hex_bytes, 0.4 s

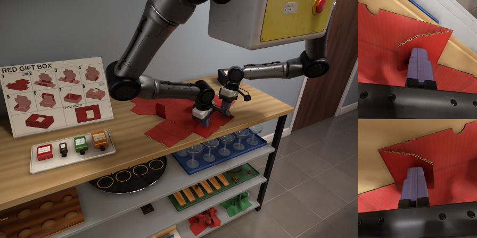R 233 573 1050, -19 97 -15, -62 -24 -74, 0. L 121 574 916, 12 97 22, -63 24 -74, 0. Base. Camera 622, 1 52 86, 100 -2 0

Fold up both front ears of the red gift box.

8047E99317FD87A810FCC80380C92D7F8876806FEB800800800
